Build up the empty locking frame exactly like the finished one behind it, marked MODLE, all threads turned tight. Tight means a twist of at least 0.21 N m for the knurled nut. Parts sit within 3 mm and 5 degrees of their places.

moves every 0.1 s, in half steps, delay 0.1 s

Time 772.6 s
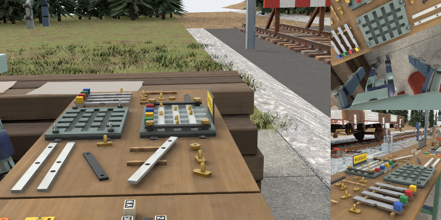C513 R381517664500600500491500400138e309425710

hold
R501506510500498500500
R505518528500494500500
R510532553500484500500
R515548578500474500500
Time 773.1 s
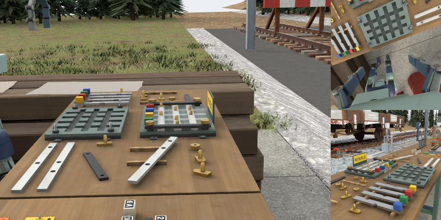C513 R381520668500600500494500400138e309425710

R518560596500464500500
R521566604500458500500
R521568604500452500500
R520568606500446500500
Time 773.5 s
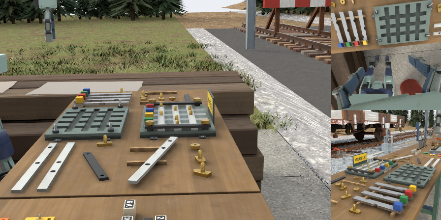C513 R385533689500600499522499403138e310425713

R520566606503444499500
R521568609503440499460
R520566606501440498460
R522568607501440498460
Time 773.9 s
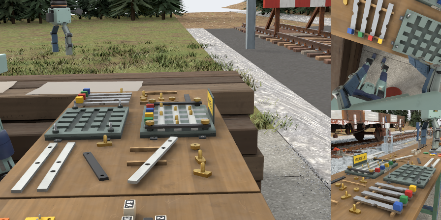C513 R389548712500600500561500421136e317426716

R522568607502440501460
R522568607502440501460
R522568607501442498460
R520568606501448498460
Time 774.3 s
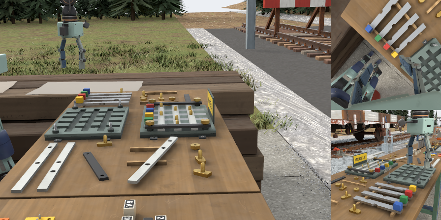C513 R394562736499600499590501456085e331432722

R520568606501450498471
R519568604500456500500
R519560592501464498500
R516554577503474499500e539542546
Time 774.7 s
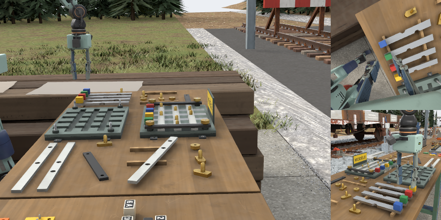C513 R398577759499600499600501490049e345441732

R512542554503484499500e528534536
R507530533501490498500
R505516516
hold
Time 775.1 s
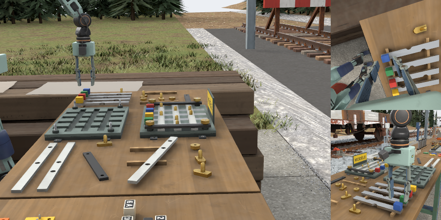C513 R400585769500600500600500502049e351449740

hold
hold
hold
R500514500
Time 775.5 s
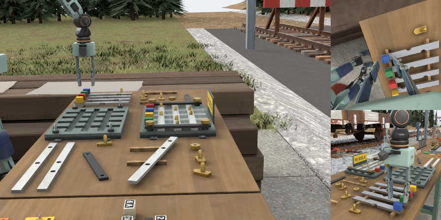C513 R400586770500600500600500502049e352449740

R499528502
R499536502
R497534501
R498524499
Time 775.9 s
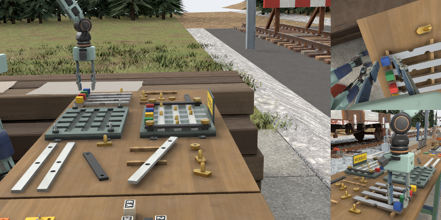C513 R400591770500600500600500502049e354452742

R498516499
R500508500
hold
hold
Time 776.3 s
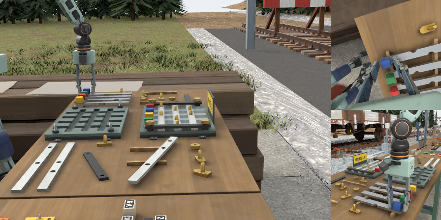C513 R400594770500600500600500502049e356454743

R500500500500500500471
hold
hold
hold
hold
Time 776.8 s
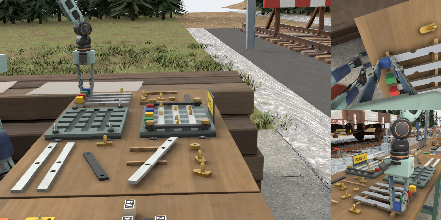C513 R400595770500600500600500502030e356454743

hold
hold
hold
R500480500
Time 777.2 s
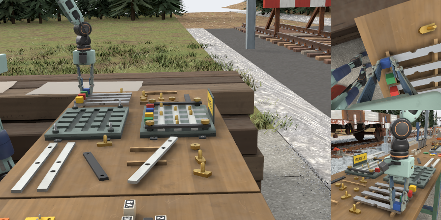C513 R400595770500600500600500502029e356454743

R501458498
R505436491
R502428476
R501442444502500496500
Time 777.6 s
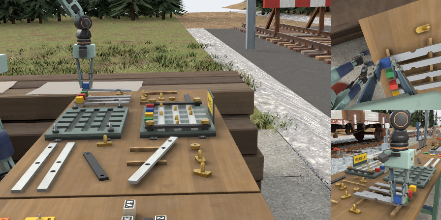C513 R400585768499600500600501502029e353450740

R499468413502500496500
R501486396504502497500
R501492396504502497500
R500496398503500495500
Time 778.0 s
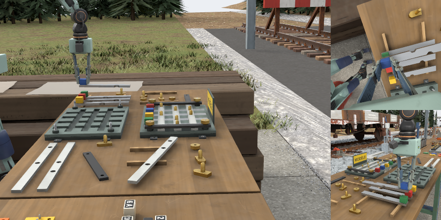C513 R400580750499600503600501502029e349443728

R499498397501500494500
R499496397501502494500
R500496398503502495500
R500496395503500495500
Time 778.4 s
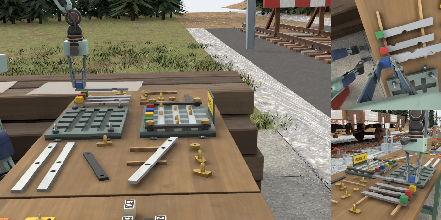C513 R400580728502600505600498501029e347441715

R500496395503500495500
R500496395503502495500
R500496395506502494500e489506440
R500496395
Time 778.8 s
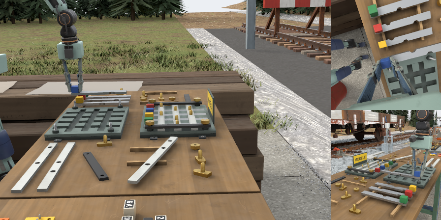C513 R400580705503600508600497501029e345441701

R500496395503500495500
R500496398503500495500
R501496396503500495500
R501500396503502495500
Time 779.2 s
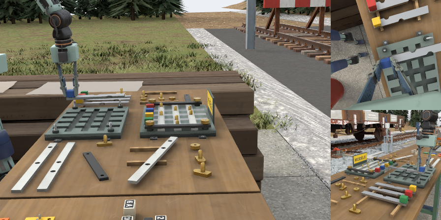C513 R401580683505599512600495501029e342443688

R500508400501502494500
R498522415
R499534438500500496500
R500534466
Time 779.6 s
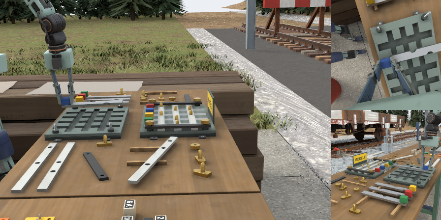C513 R401583663506599513600494501029e341448675

R501526489
R499512502
hold
R500496500
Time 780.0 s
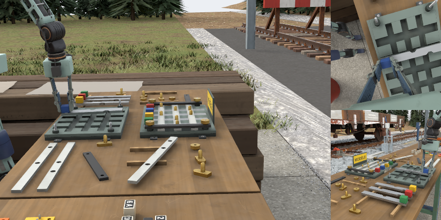C513 R401589660506599513600494501029e344453671

hold
R502496501502500496500
R502498501
R503502499503498495500
R503506499
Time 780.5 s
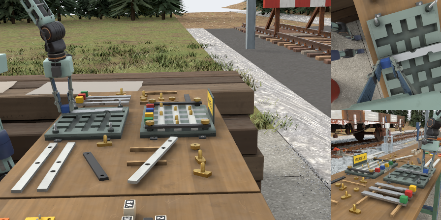C513 R401589660506599514600493501029e344453671

R501506498502500496500
R500504500
R500502500
R497500496
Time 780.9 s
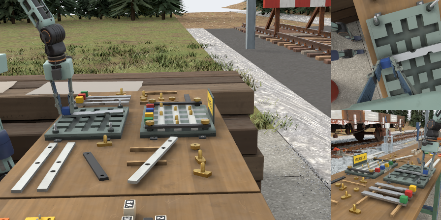C513 R401591660507599516600493501029e344455669

R496500495497500496500
R496500500493500496500
R498502504486500497500
R500504504482500499500
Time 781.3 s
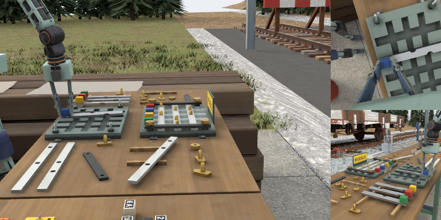C513 R401592660507599513600493501029e345455670

R502502505485500503500
R503500504490498501500
R504500502497498501500
hold
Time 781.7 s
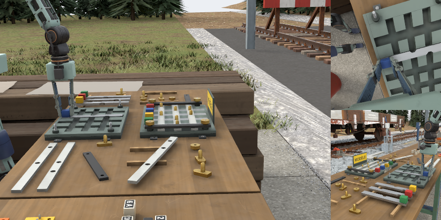C513 R401594661504600502600496502029e350453679

hold
R500496500499500497500
hold
R500500500499500502512
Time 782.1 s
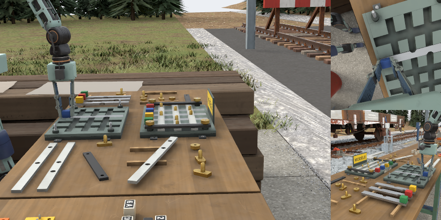C513 R401594661503600502600497502029e351454679

hold
R499500502500500500500
hold
hold
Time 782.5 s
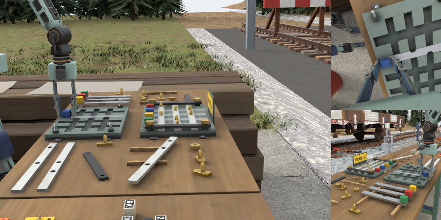C513 R401594661502600501600498502042e351454679

R500488500
R500470500500500500506
R501458512
R501454528
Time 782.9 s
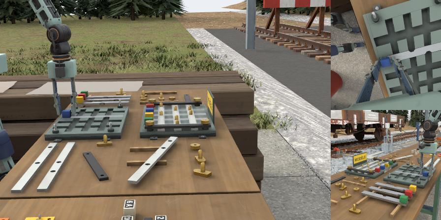C513 R401591661503600501600497502042e350452680

R501464557
R503476588
R501490607499500502500e505480566
R501496616
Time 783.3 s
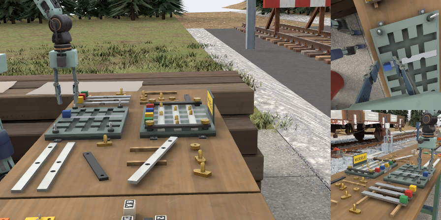C513 R401583673503600501600497502048e347446688

R501500616501502503500
R501500616501502503500
R504500611499500502500
R503500608499500502500
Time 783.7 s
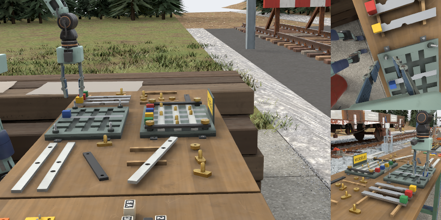C513 R401583698501600500600499501048e348443702

R501502596
R499504577
R500508555
R502510535
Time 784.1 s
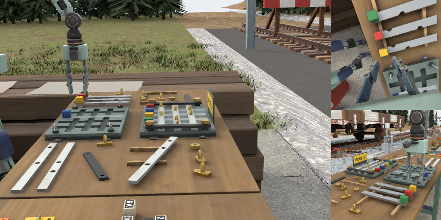C513 R401584719500600500600500501048e350443714

R500508516
R502502505
hold
hold
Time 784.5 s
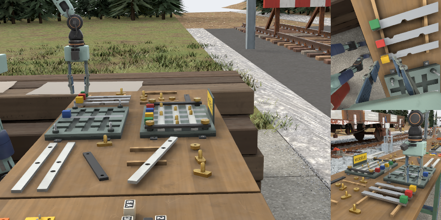C513 R401585723500600500600500501048e351444716

R498514499
R497528501
R497538501
R497538501
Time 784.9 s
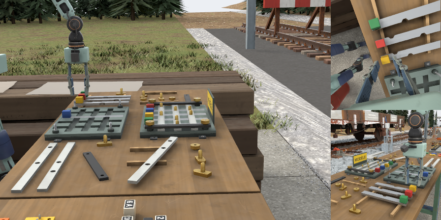C513 R401588723500600500600500501048e353445716

R500528500498498499500
R500516500
R500508500500500500500
hold
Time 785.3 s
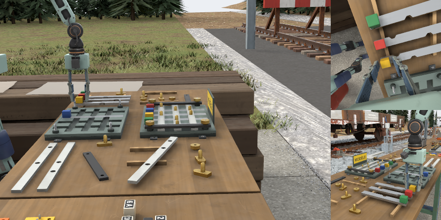C513 R401594724500600500600500502048e357449717

hold
R500498500500500500472
hold
R500500500
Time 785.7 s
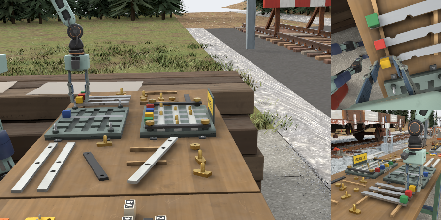C513 R401594724500600500600500502047e357449717

hold
hold
hold
hold
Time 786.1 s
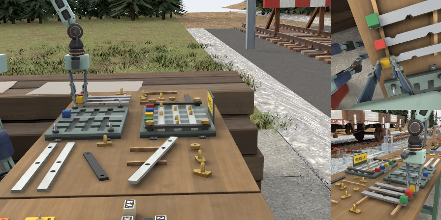C513 R401594723500600500600500502030e357449717

hold
R500480500
R500458500
R503436490
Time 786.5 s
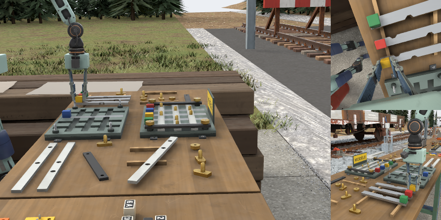C513 R401592724499600500600501502029e356449717

R501428473e453460490
R501442439498500495500
R501466410
R500486395496502495500
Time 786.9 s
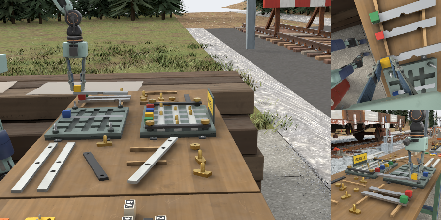C513 R401580714500600499600501502029e348442714

R499494393494502494500
R499496397492500493500
R500496395492500493500
R499496393492500493500
